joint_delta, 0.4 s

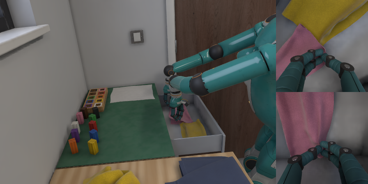R joints 68 20 -58 41 63 -76 6, 570 -139 720, 0 -1 -100, 90 44 0, 0, tips 0 -8 145, 12 4 146, -12 3 146. L joints 71 20 -75 64 -110 73 127, 487 20 722, -1 -4 -100, 36 93 -4, 0, tips 0 6 146, 12 -5 146, -12 -4 147. Torso joints 482. Base. Camera 186 1116 1415, 40 -82 -41, -91 -40 -10

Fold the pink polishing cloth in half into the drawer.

R484551505614497460551501t500516492i500489494m500490495 L519513491558496531502500t500481490i500513494m500514493 B500500500
